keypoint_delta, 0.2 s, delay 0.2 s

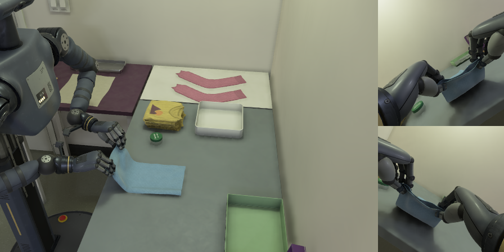R -279 943 986, 68 71 18, 72 -69 5, 0, tips 15 36 125, 21 50 126, 4 51 126, -13 47 122, -28 49 109. L -265 943 1105, 61 72 -34, -69 69 21, 0, tips 16 -39 125, 21 -52 126, 4 -49 127, -12 -47 121, -28 -49 109. Base. Camera 1042, 1 60 80, 100 -1 0

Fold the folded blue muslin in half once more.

R541463495471519504475523503t502522492i499489496m501493497r500500500l500500500 L540464495473518503477523503t501481493i499511496m500508496r500500500l500499500 B500500500
